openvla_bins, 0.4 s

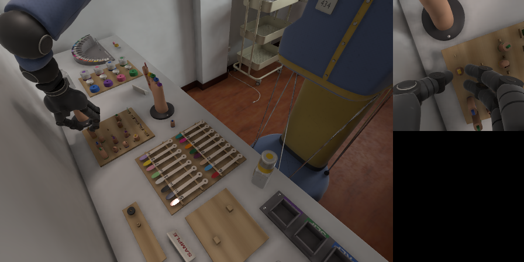R -396 -21 719, -5 51 86, 96 -20 18, 18, tips 0 -21 177, 15 20 178, -15 20 178. Base. Camera 1365, -5 -66 -75

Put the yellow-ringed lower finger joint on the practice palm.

129 136 135 128 129 129 31 128 128 128 128 128 128 128 128 128 128 128 128
